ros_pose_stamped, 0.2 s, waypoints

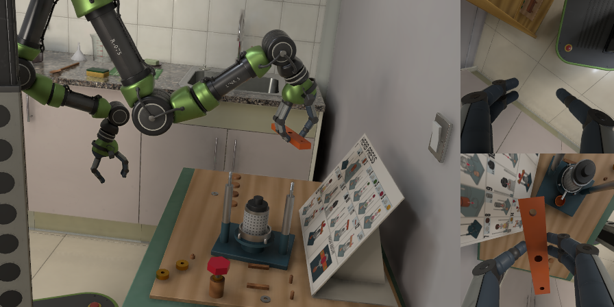R 594 -376 1093, 0 -1 -100, -100 8 -1, 26, tips 0 -22 145, 12 20 146, -12 21 146. L 231 227 742, 25 2 -97, -97 -4 -25, 59, tips 0 39 145, 12 -37 146, -12 -37 146. Base. Camera -59 -1472 1500, 37 86 -35, 93 -37 9
right_pose: {position: {x: 0.5942, y: -0.3760, z: 1.0927}, orientation: {x: 0.680, y: -0.733, z: 0.004, w: 0.000}}
right_gripper: {position: 0.0259}
right_thumb: {thumb_x: 0.0000, thumb_y: -0.0224, thumb_z: 0.1448}
right_index: {index_x: 0.0115, index_y: 0.0205, index_z: 0.1463}
right_middle: {middle_x: -0.0115, middle_y: 0.0208, middle_z: 0.1461}
left_pose: {position: {x: 0.2311, y: 0.2269, z: 0.7421}, orientation: {x: -0.718, y: 0.685, z: -0.084, w: 0.091}}
left_gripper: {position: 0.0595}
left_thumb: {thumb_x: 0.0000, thumb_y: 0.0392, thumb_z: 0.1452}
left_index: {index_x: 0.0115, index_y: -0.0374, index_z: 0.1465}
left_middle: {middle_x: -0.0115, middle_y: -0.0374, middle_z: 0.1465}
base: {forward: 0.0000, left: 0.0000, turn_left: 0.000}

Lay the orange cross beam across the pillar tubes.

right_pose: {position: {x: 0.5949, y: -0.3752, z: 1.0933}, orientation: {x: 0.680, y: -0.733, z: 0.004, w: 0.001}}
right_gripper: {position: 0.0110}
right_thumb: {thumb_x: 0.0000, thumb_y: -0.0036, thumb_z: 0.1383}
right_index: {index_x: 0.0115, index_y: 0.0032, index_z: 0.1404}
right_middle: {middle_x: -0.0115, middle_y: 0.0035, middle_z: 0.1395}
left_pose: {position: {x: 0.2315, y: 0.2276, z: 0.7419}, orientation: {x: -0.718, y: 0.685, z: -0.085, w: 0.090}}
left_gripper: {position: 0.0596}
left_thumb: {thumb_x: 0.0000, thumb_y: 0.0394, thumb_z: 0.1452}
left_index: {index_x: 0.0115, index_y: -0.0378, index_z: 0.1465}
left_middle: {middle_x: -0.0115, middle_y: -0.0378, middle_z: 0.1465}
base: {forward: -0.0298, left: -0.0399, turn_left: -0.057}
